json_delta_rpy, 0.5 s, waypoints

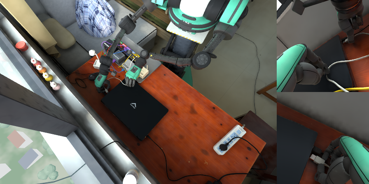R 697 -278 4, 6 23 -97, 95 -30 -1, 4, tips 20 32 107, 18 58 108, 7 45 62, -10 44 55, -22 42 51. L 588 -162 43, 43 -4 -90, -90 8 -43, 0, tips 14 -54 119, 21 -45 124, 4 -48 124, -12 -47 121, -28 -49 109. Base. Camera 910 150 878, -33 -24 -91, -52 85 -3

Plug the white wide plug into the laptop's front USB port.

{"right": {"position": {"x": 0.2, "y": -0.1, "z": 1.5}, "grip": 0.00, "thumb": {"thumb_x": -1.0, "thumb_y": 12.0, "thumb_z": -7.0}, "index": {"index_x": 3.0, "index_y": -14.0, "index_z": -10.0}, "middle": {"middle_x": 0.0, "middle_y": 0.0, "middle_z": -0.4}, "ring": {"ring_x": -0.1, "ring_y": 0.1, "ring_z": -0.3}, "little": {"little_x": 0.4, "little_y": 0.0, "little_z": 0.3}}, "left": {"position": {"x": 0.0, "y": -0.1, "z": 0.5}, "thumb": {"thumb_x": 4.8, "thumb_y": -21.1, "thumb_z": -12.0}, "index": {"index_x": -1.1, "index_y": 13.5, "index_z": -10.4}, "middle": {"middle_x": 0.6, "middle_y": 8.1, "middle_z": -5.0}, "ring": {"ring_x": 0.0, "ring_y": -4.0, "ring_z": 0.0}, "little": {"little_x": 0.0, "little_y": -4.0, "little_z": 0.0}}, "base": {"forward": 0.0, "left": 0.1, "turn_left": 0.0}}
